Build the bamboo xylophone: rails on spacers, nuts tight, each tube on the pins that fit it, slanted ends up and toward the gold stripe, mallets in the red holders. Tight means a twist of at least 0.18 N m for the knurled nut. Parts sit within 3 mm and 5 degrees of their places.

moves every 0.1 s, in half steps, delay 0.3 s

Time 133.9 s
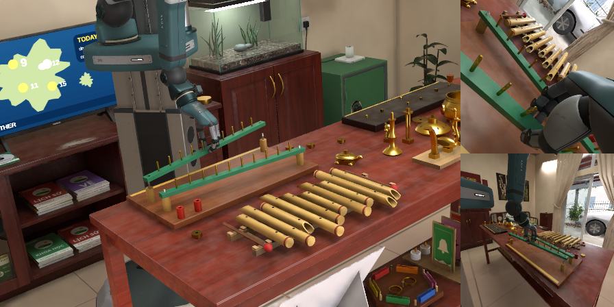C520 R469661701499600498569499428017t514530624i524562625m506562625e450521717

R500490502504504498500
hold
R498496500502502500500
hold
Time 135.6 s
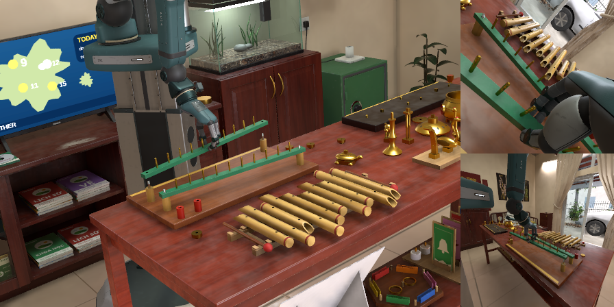C520 R469660701499600500567500425016t515530624i524562625m507562625e450520717

R500510500
R500510500
R500510500
R500512500
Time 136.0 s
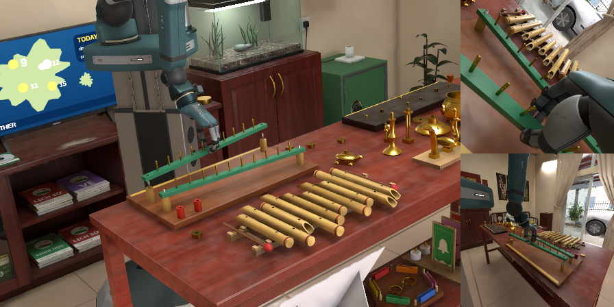C520 R469662701499600500567501426016t515530624i524562625m507562625e450521716

R500512500
R500510500
R500510500
R498510500
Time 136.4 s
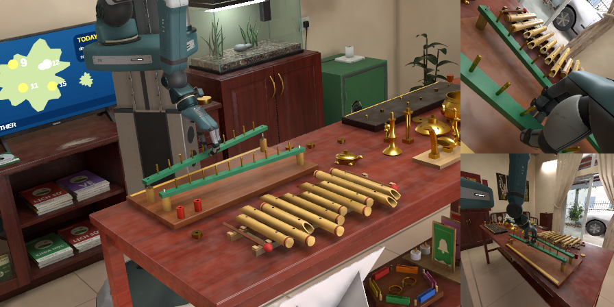C520 R469665701499600500567501426016t515530624i524562625m507562625e452525715

R498512500
R500512500
R500512502
R500508502
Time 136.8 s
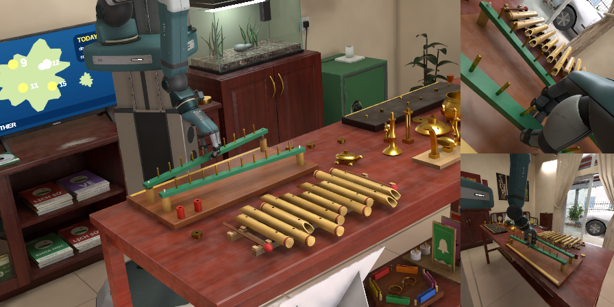C520 R469668701499600500567501426016t515530624i524562625m507562625e452527714

R500506500
hold
Rt503521493m499491496
hold
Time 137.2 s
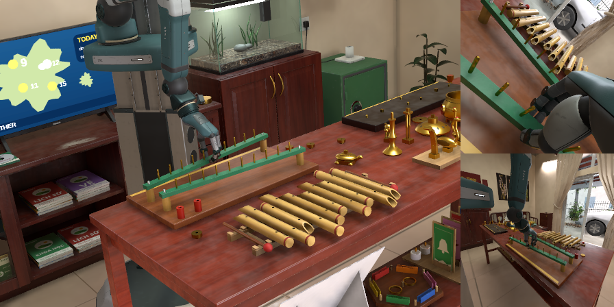C520 R469670701499600500567501426016t515530624i524562625m507562625e453529714

hold
R500500500t502513496i498493498m499494498
Rt500502500i500499500m500499500
Rt500498500i500502500m500502500
Rt500497500i500504500m500504500
Rt500493500i500508500m500508500
Rt500492500i500509500m500509500
